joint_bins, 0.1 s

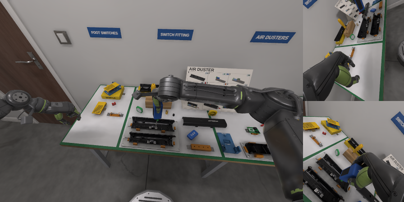R joints 86 22 -86 109 50 -83 75, 481 11 223, 2 0 -100, 97 22 2, 36, tips 12 20 124, 20 70 126, 3 71 126, -13 69 122, -28 88 110. L joints 31 85 -40 92 116 -57 -57, 420 442 146, 0 1 -100, -63 77 1, 18, tips 15 -24 124, 15 -70 125, 6 -43 74, -10 -40 66, -22 -39 60. Torso joints 465. Base. Camera 105 9 636, 71 5 -70, 7 -100 0

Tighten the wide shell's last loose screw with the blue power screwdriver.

129 128 129 128 130 126 128 54 128 128 128 128 128 128 128 128 128 128 128 128 128 128 128 128 128 128 128 128 128 128 48 128 128 128 128 128 128 128 128 128 128 128 128 128 128 128 128 128 128 128
